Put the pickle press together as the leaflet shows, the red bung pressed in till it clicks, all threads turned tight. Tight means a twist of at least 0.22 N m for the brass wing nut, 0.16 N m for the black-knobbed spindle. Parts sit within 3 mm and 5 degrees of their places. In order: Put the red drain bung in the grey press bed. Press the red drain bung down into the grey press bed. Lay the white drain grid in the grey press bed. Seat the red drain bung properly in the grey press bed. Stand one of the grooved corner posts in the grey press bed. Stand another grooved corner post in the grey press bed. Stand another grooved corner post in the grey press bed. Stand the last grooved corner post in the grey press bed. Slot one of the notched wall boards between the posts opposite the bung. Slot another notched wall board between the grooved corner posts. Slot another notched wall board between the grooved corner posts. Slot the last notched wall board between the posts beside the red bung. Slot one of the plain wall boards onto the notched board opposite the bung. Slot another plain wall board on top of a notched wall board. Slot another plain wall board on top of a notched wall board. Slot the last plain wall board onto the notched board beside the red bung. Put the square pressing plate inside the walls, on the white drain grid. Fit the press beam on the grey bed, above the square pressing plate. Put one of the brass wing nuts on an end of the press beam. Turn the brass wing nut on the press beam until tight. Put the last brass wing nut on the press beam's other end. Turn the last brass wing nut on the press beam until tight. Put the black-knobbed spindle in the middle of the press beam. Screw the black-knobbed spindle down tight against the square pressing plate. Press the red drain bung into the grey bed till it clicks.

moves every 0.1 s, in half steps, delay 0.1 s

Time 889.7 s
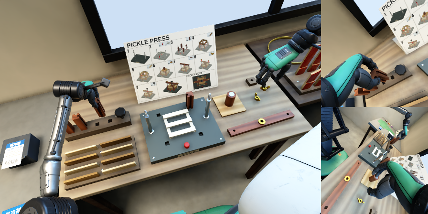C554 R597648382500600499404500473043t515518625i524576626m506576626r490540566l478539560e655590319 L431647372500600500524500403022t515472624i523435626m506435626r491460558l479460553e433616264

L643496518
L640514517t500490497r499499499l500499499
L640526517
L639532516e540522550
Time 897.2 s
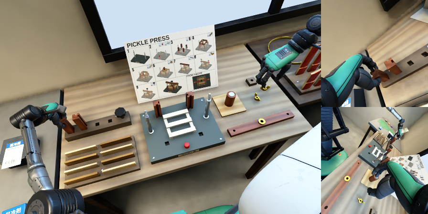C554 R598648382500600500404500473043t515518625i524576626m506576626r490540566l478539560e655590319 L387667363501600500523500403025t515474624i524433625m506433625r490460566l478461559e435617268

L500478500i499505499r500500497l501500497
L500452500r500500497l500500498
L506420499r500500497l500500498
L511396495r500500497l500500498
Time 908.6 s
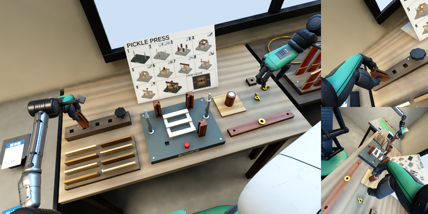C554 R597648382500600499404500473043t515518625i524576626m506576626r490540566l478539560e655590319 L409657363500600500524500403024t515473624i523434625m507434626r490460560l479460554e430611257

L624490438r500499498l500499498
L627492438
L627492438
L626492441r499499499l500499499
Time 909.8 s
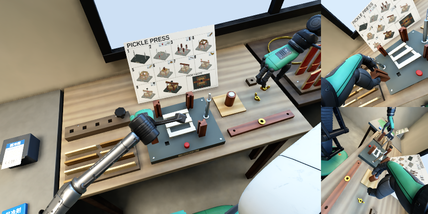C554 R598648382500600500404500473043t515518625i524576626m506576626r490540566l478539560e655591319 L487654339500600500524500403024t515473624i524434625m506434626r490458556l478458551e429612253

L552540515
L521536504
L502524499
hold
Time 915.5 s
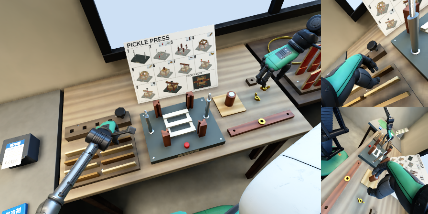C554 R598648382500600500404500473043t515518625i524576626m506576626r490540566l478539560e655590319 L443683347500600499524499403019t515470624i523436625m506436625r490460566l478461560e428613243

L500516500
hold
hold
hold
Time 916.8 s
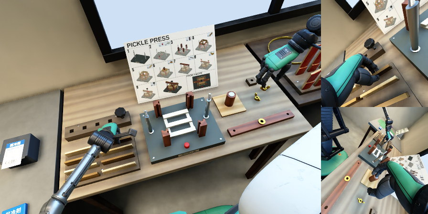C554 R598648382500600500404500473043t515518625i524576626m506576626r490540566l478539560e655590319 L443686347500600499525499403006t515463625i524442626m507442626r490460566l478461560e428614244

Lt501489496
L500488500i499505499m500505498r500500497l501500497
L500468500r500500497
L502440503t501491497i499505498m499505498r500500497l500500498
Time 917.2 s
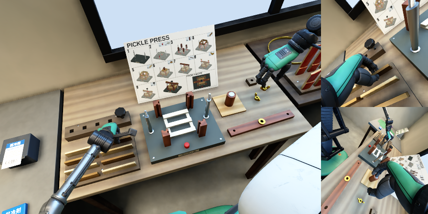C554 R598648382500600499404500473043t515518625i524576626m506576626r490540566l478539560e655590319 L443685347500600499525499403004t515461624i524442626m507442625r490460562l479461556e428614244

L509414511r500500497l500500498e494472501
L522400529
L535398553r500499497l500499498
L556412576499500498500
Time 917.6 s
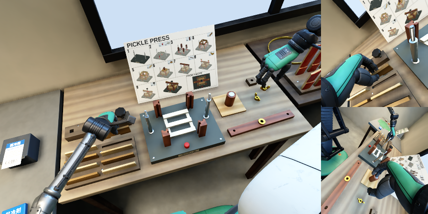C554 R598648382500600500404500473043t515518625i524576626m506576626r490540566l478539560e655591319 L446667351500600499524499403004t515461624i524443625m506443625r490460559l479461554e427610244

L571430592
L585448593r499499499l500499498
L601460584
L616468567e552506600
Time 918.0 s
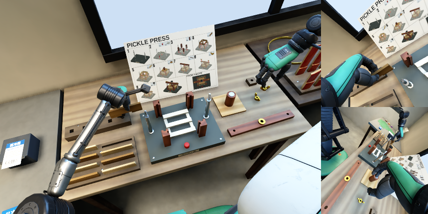C554 R597648382500600500404500473043t515518625i524576626m506576626r490540566l478539560e655591319 L462654369501600499524498403004t515461624i524443625m506443625r490459557l478459552e432614264

L627474553r500498499e556502590
L631480541e560502583
L633486533e566504577
L626492526e567502567
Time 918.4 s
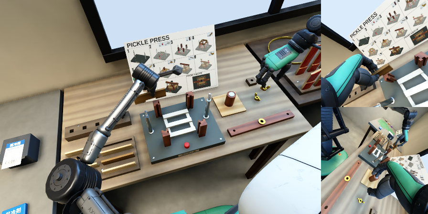C554 R598648382500600500404500473043t515518625i524576626m506576626r490540566l478539560e655591319 L488649379501600499524499403004t515461624i524443625m506443625r490457556l478459551e444615283

L610506522e561504554
L577520514503500501500
L539534506
L510530501
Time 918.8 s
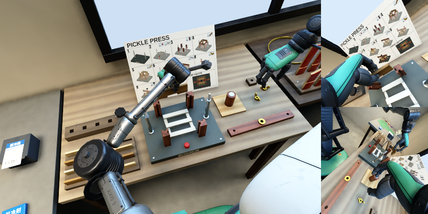C554 R598649382500600499404500473043t515518625i524576626m506576626r490540566l478539560e655591319 L508651383500600499524499403004t515461624i524443625m506443625r490457556l478459551e456616295

hold
L499502498
hold
hold
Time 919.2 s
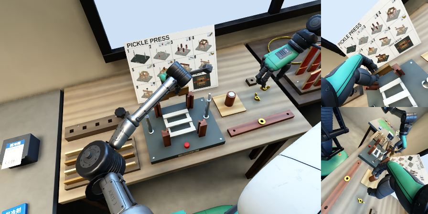C554 R597648382500600500404500473043t515518625i524576626m506576626r490540566l478539560e655591319 L508654383500600500525500403004t515461624i524443625m506443625r490457556l478459551e457617295

L500500500
hold
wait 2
L498502501501502502500
L497506502
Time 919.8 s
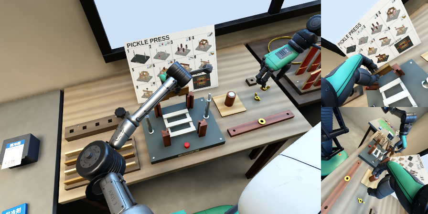C554 R598648382500600499404500473043t515518625i524576626m506576626r490540566l478539560e655591319 L508654383500600500524500403004t515461624i524443625m506443625r490457556l478459551e457617295

L498512501499502503500t500492498l500499500
L500516500
L500518500
L500518500
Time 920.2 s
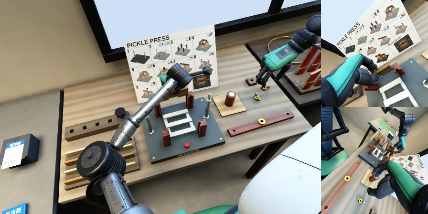C554 R598648382500600499404500473043t515518625i524576626m506576626r490540566l478539560e655591319 L508656384499600500523500403004t515462624i523443625m506443625r490457556l478458551e457618295

L500512500
hold
hold
hold
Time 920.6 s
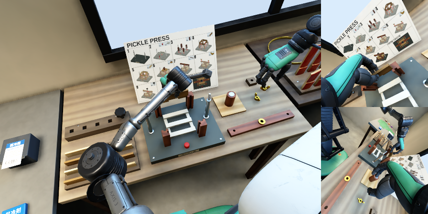C554 R598648382500600499404500473043t515518625i524576626m506576626r490540566l478539560e655591319 L508659384499600500523500403004t515462624i523443625m506443625r490457556l478458551e458619295

L499516498
L499534498
L499550498
L500552500
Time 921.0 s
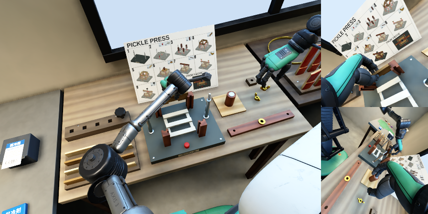C554 R598648382500600500404500473043t515518625i524576626m506576626r490540566l478539560e655591319 L508664384499600500523500403004t515462624i523443625m506443625r490457556l478458551e458621294

L500554500
L500552500e504514495
L500548500
L500540500
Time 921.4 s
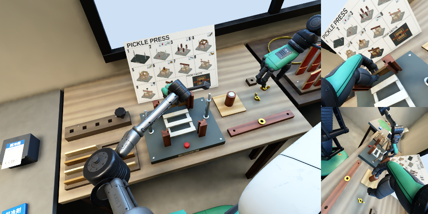C554 R598648382500600500404500473043t515518625i524576626m506576626r490540566l478539560e655590319 L508675384499600500523500403004t515462624i523443625m506443625r490457556l478458551e459625293

L501530497
L501520497
L500510500
hold
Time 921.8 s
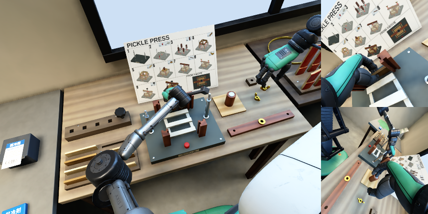C554 R598648382500600500404500473043t515518625i524576626m506576626r490540566l478539560e655590319 L508680384499600500523500403004t515462624i523443625m506443625r490457556l478458551e460627292

hold
hold
L499502498t500495498i500502499m500503499
L499500498t501500500i500500501m500500501
Lt500501500i500499500m500499500
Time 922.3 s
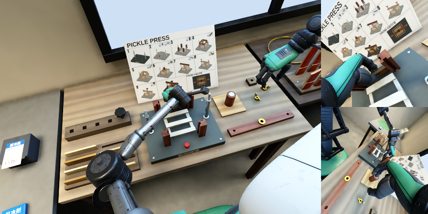C554 R598648382500600500404500473043t515518625i524576626m506576626r490540566l478539560e655590319 L508680384499600500523500403004t515462624i524443625m506443625r490457556l478458551e460627292

L500496500t500502500i500498500m500498500
L500480500t500502500i500498499m500498499
L501460497t500502500i500497500m500497500
L497434483t500506500i500495500m500496500r500502503l500502503
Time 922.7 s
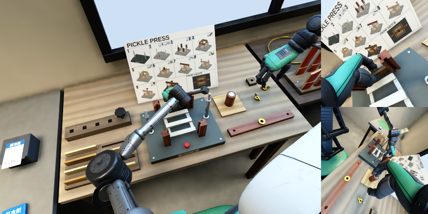C554 R598648382500600499404500473043t515518625i524576626m506576626r490540566l478539560e655590319 L508679384499600500523500403009t515464625i524441625m506441625r490457556l478458551e460627292

L492418460i500497501r500503504l500501503e463470485
L483422423m500498500r500502506l501503504e442472463
L477438390r500500504l501501505e429480443
L471454370499500498500r500500503l500500503e426486426
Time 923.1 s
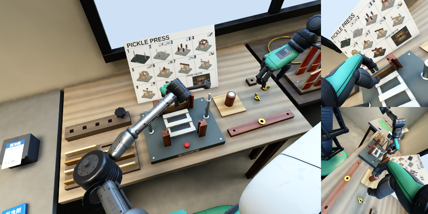C554 R598648383500600499404499473043t515518625i524576626m506576626r490540566l478539560e655590319 L506664376499600501523501403018t515470625i524437626m506437625r490460560l478460554e452622289

L468464365r500500502l500500503e427484416
L456474367i500499500r500500502e430476402
L440482372r500500502e432466387
L417492389497498499500r500500502l501500501e437454367
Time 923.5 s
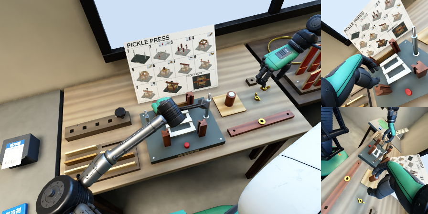C554 R598648382500600499404500473043t515518625i524576626m506576626r490540566l478539560e655591319 L499657349499600501523501403018t515470625i524437626m506437625r490460564l478461558e437618271

L398504408496498498500e449444353
L381518440e466434357
L370530465
L370544484
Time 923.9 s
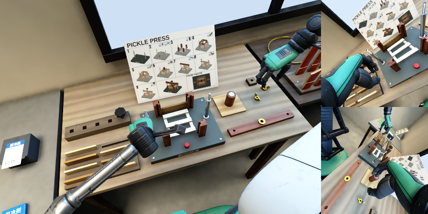C554 R597648382500600500404499473043t515518625i524576626m506576626r490540566l478539560e655590319 L479657331500600500524500403019t515470625i524436626m506437625r490460566l479461559e427607243

L383554492
L411570496
L441580496
L472570496
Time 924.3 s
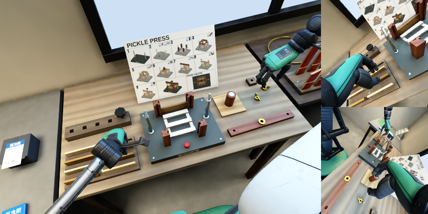C554 R598648382500600500404500473043t515518625i524576626m506576626r490540566l478539560e655591319 L456668329501600500524500403019t515470625i524436626m506437625r490460566l479461559e426600229

L492550498
L500526500
hold
hold
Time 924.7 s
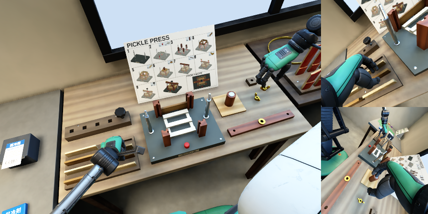C554 R597648382500600500404500473043t515518625i524576626m506576626r490540566l478539560e655591319 L452680328501600500524500403019t515470625i524436626m506437625r490460566l479461559e426602230

hold
hold
L501514502
L501528502
L500534500497500499500
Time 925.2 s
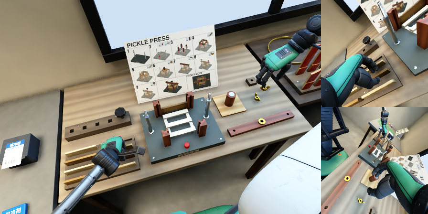C554 R598648382500600500404500473043t515518625i524576626m506576626r490540566l478539560e655591319 L452682328500600500524500403019t515470625i524436626m506437625r490460566l479461559e426603230

L498526501
L500514500
hold
hold
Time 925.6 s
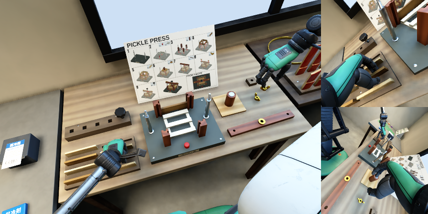C554 R597648382500600499404500473043t515518625i524576626m506576626r490540566l478539560e655591319 L452686329501600499524498403019t515470625i524436626m506437625r490460566l479461559e426605232

hold
Lt500494500i500506500m500504500
hold
Lt500494499i500507499m500505500
Lt500495499i500507499m500505500
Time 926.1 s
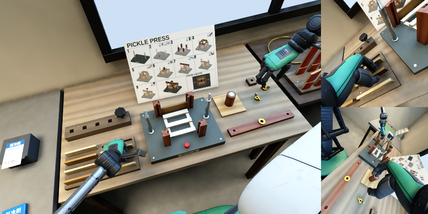C554 R598648382500600500404500473043t515518625i524576626m506576626r490540566l478539560e655591319 L452686328501600499524499403010t515465625i524441626m506440625r490460566l479461559e426605232

Lt500496500i500506500m500505500
Lt500501500i499500500m500505500
Lt501497499i499502499m500501499
Lt501492497i499504498m500502498r500500498l500500498
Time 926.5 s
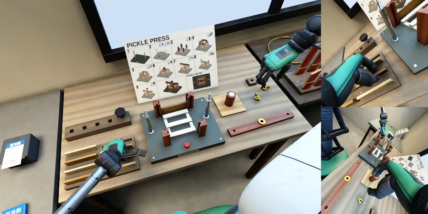C554 R598648382500600500404500473043t515518625i524576626m506576626r490540566l478539560e655591319 L452686329501600499524499403006t515465625i524444626m506444626r490460566l479461559e426605232

Lt501489496i499506498m500503498r500500497
Li499505498r500500497l501500497
L500488500i499506498m500504498r500500497
L500470500r500500497l501499498
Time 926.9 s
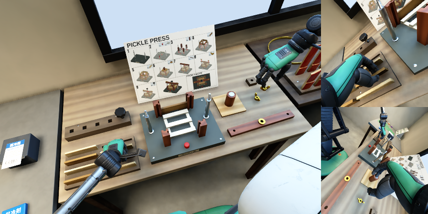C554 R598648382500600499404500473043t515518625i524576626m506576626r490540566l478539560e655591319 L452686328501600499524499403004t515463624i524444626m506444625r490460563l479461557e426605232

L506442501500502500500r500500497l500500498
L515414502500506500500r500500497l500500498
L533398503500518500500
L558394507500532500500t501491498r500499497l500499498
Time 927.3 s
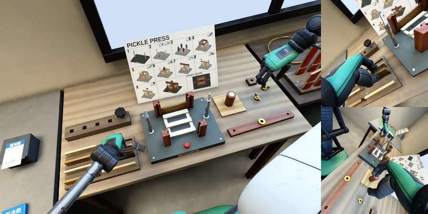C554 R597648382500600499404500473043t515518625i524576626m506576626r490540566l478539560e655591319 L454673329500600499521499402004t515463624i524444626m507444625r490460559l479460554e426601229

L585406509500546500500
L608424511500558500500
L622444514499566498500m499505498r499499499l500499499
L630458516499570498500e501532577
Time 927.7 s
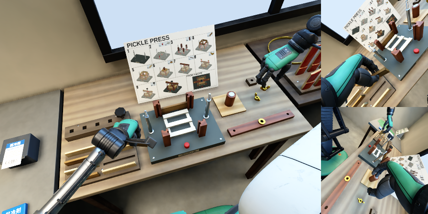C554 R598648382500600500404500473043t515518625i524576626m506576626r490540566l478539560e655591319 L473655330500600499486499401004t515463624i524444626m507443625r490459557l479459552e426600231

L632468524500574500500e507538599
L631474534500574500500r500499499l500499499e520542619
L626480549499574498500e536544635
L618482566501572497500e555538642
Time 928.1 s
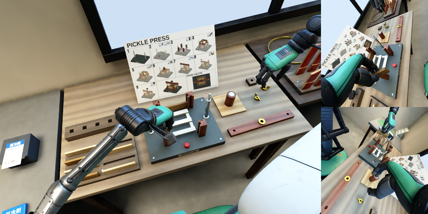C554 R597648382500600500404500473043t515518625i524576626m506576626r490540566l478539560e655591319 L500648336499600499438498421004t515463624i524444626m506443625r490458556l478458551e428608251

L609490581502568499500e571530642
L597498593500562500500
L580506592502554499500
L564518578502544499500
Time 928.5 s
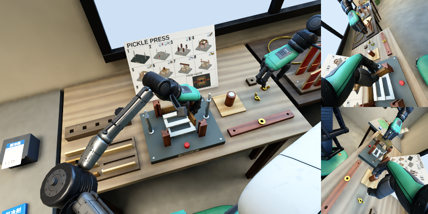C554 R598648382500600500404500473043t515518625i524576626m506576626r490540566l478539560e655590319 L521647353499600498409498458004t515463624i524444626m506443625r490457556l478458551e442615281

L542530554503530501500
L518536526503516501500
L502532508
L498516501
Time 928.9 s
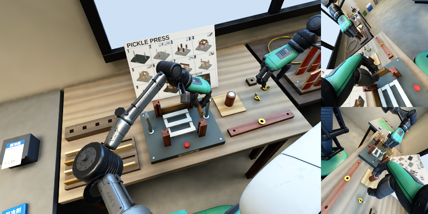C554 R598649382500600500404500473043t515518625i524576626m506576626r490540566l478539560e655590319 L529653363499600499403499477004t515463624i524444626m506443625r490457556l478458551e455617294

hold
hold
hold
hold
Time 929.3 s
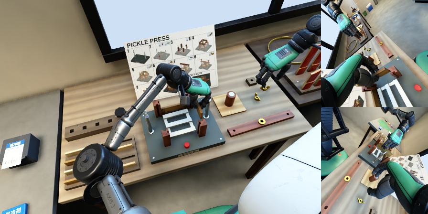C554 R598648382500600500404500473043t515518625i524576626m506576626r490540566l478539560e655590319 L529654363499600500403499476004t515463624i524444626m506443625r490457556l478458551e455618293

hold
L503502501500496504500
L507506500502492508500
L507510500502494508500
L503516498
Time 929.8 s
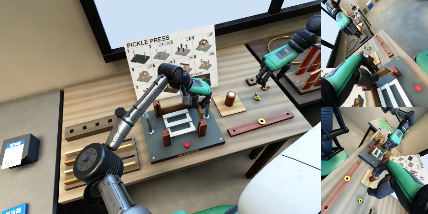C554 R597648382500600499404500473043t515518625i524576626m506576626r490540566l478539560e655590319 L529654363496600500404497474004t515463624i524444626m506443625r490457556l478458551e456618294

L500518500
L500518500
L500510500
hold
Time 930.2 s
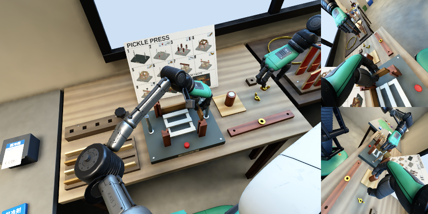C554 R598648382500600499404500473043t515518625i524576626m506576626r490540566l478539560e655590319 L530658363495600501404495473004t515463624i524444626m506443625r490457556l478458551e456619294

L499500498
hold
hold
hold
L500516500
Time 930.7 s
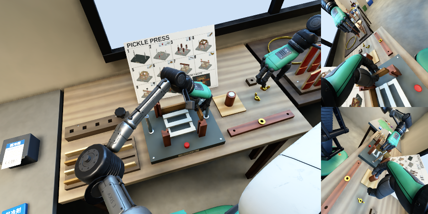C554 R598648382500600500404500473043t515518625i524576626m506576626r490540566l478539560e655590319 L530659363495600501404495473004t515463624i524444626m506443625r490457556l478458551e456619293

L500536500
L502550499e501514494
L500552500
L499554498
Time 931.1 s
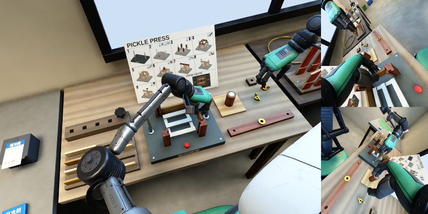C554 R598648382500600500404500473043t515518625i524576626m506576626r490540566l478539560e655590319 L530666363495600501404495473004t515463624i524444626m506444625r490457556l478458551e456621293

L499554498
L500548500
L500540500
L500528500
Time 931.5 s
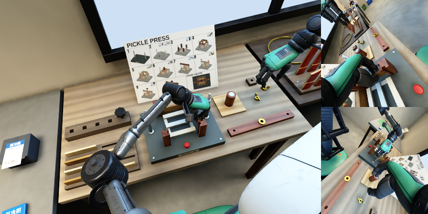C554 R598648382500600499404500473043t515518625i524576626m506576626r490540566l478539560e655590319 L530677363495600501404495473004t515463624i524444626m506444625r490457556l478458551e458625292

L500518500
L500510500
hold
hold
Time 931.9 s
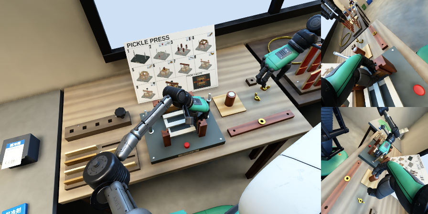C554 R598648382500600500404500473043t515518625i524576626m506576626r490540566l478539560e655590319 L530680363495600501404495473004t515463624i524445626m506444625r490457556l478458551e458627291

L499500498t501495499i499503499m500502499
Lt501500500i500499500m500500501
L500498500t500501500m500499500
L502494499t500501500i500498500m500498500
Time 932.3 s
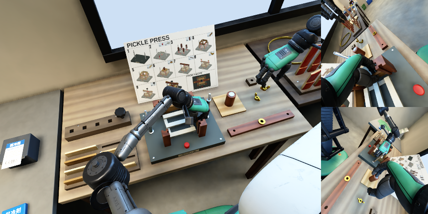C554 R598648382500600499404500473043t515518625i524576626m506576626r490540566l478539560e655590319 L530680363495600501404495473006t515464625i524444626m506443626r490457556l478458551e458627291

L502480499t500502500i500498500m500498500
L499462498500498500500t500502500i500497500m500497500
L490434495500496500500t500505500i500494500m500495500r500500503l501502502
L475414487502490499500r500501504l500501502e462462488
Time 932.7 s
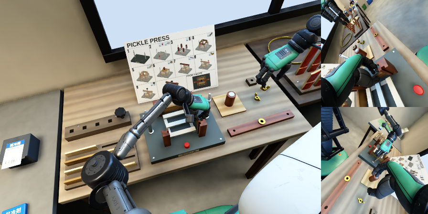C554 R598648382500600499404500473043t515518625i524576626m506576626r490540566l478539560e655590319 L530675363495600501404495472011t515467625i524441626m506440626r490457556l478458551e457626291

L443412469506478501500r500502507l500501504
L414424452507466503500l500501503
L395444440507458503500r500500504l501502504
L385462435507454503500r500500502l501501503
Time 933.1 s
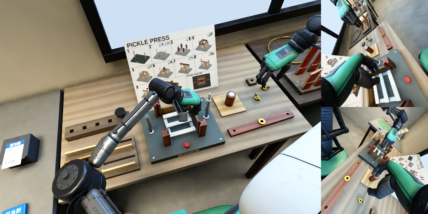C554 R598649382500600499404499473043t515518625i524576626m506576626r490540566l478539560e655591319 L516658356493600504411496455018t515470625i524436626m506437626r490460563l478460555e445618283

L381474432508452505500r500500502l501501504
L381478432509452506500l500500502
L381480432507452507500r500500501
L379480434507452507500
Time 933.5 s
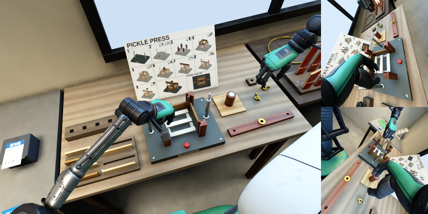C554 R597648382500600499404499473043t515518625i524576626m506576626r490540566l478539560e655591319 L492652342488599507431497427019t515470625i524436626m506437626r490459565l479461559e430612259

L375484438505452509500
L374490444505452509500
L371496455504450510500
L369502466504450510500
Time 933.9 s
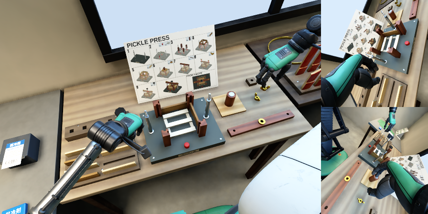C554 R598648382500600499404499473043t515518625i524576626m506576626r490540566l478539560e655591319 L466650330480598507461498408019t515470625i524436626m506437626r490459566l478461559e426600232

L366512481502450511500
L365522494502452511500
L367532505502454511500
L371542511502456511500
